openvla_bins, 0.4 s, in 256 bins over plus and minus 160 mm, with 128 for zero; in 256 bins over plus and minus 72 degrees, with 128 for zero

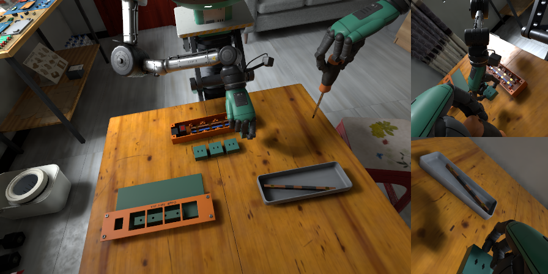R 122 -20 654, 10 63 77, 19 75 -64, 24, tips 17 20 107, 17 74 107, 6 44 67, -10 40 59, -21 39 53. L 307 -174 507, 7 67 74, 100 -5 -5, 24, tips 14 -27 124, 23 -65 125, 6 -67 126, -10 -43 56, -21 -38 54. Base. Camera 1237, -10 -64 -77

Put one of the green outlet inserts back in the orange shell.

112 89 163 128 123 131 25 128 128 128 128 128 128 128 129 125 128 129 127 128 129 127 128 128 128 128 128 128 25 128 128 128 128 128 128 128 128 128 128 128 128 128 128 128 128 128 128
